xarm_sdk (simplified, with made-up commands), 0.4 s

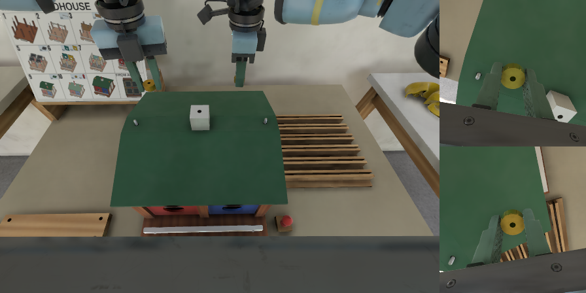R 592 -51 1024, 0 0 -100, 100 -6 0, 26. L 522 155 1057, -1 0 -100, 19 -98 0, 26. Base. Head 0 56. Camera 179 0 1316, 57 0 -82, 0 -100 0
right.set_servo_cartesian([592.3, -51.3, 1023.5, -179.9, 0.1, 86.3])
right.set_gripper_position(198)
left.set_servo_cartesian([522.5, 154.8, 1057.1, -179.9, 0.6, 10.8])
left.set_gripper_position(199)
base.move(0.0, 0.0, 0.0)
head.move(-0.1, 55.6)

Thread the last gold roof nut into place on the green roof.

right.set_servo_cartesian([592.3, -51.8, 1023.8, -179.9, 0.1, 86.3])
right.set_gripper_position(2)
left.set_servo_cartesian([522.1, 154.7, 1057.3, -179.9, 0.6, 10.7])
left.set_gripper_position(0)
base.move(-59.1, 35.2, 0.1)
